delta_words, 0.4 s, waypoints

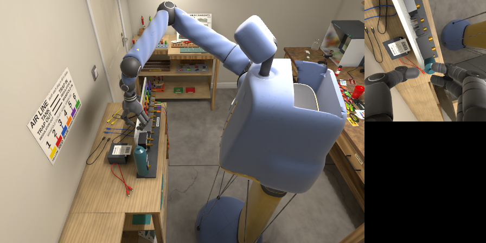R -252 882 894, 3 100 -7, 93 -5 -37, 23, tips 0 -24 159, 15 22 160, -15 22 160. Base. Camera 2076, 0 69 73, 100 0 0

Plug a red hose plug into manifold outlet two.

R left 79 down 1 near 119 tipnear 1 ccw 13 tipleft 1 open 1t500500500i500500500m500500500 B500500500
